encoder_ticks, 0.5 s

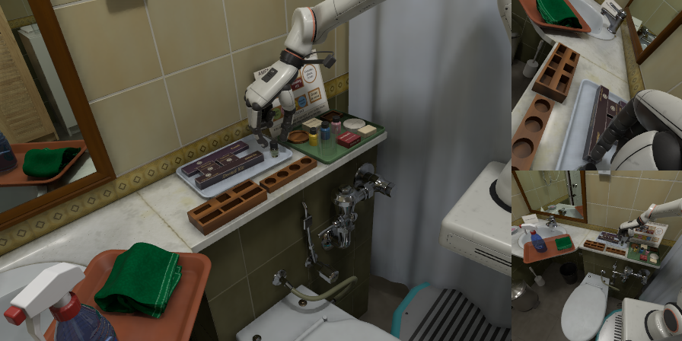R joints -10 19 98 27 57 -98, 621 221 62, 0 0 -100, 38 92 0, 18, tips 21 38 176, 21 94 178, 9 62 105, -14 57 94, -30 55 85. Torso joints 390. Base. Camera -34 878 577, 63 -55 -55, -71 -69 -12
1938,2270,3166,2355,2699,935,18,21,38,176,21,94,178,9,62,105,-14,57,94,-30,55,85,390,0,0,2048

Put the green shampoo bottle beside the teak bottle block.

1938,2277,3175,2370,2685,925,18,21,38,176,21,94,178,9,62,105,-15,57,94,-30,55,84,390,0,0,2048
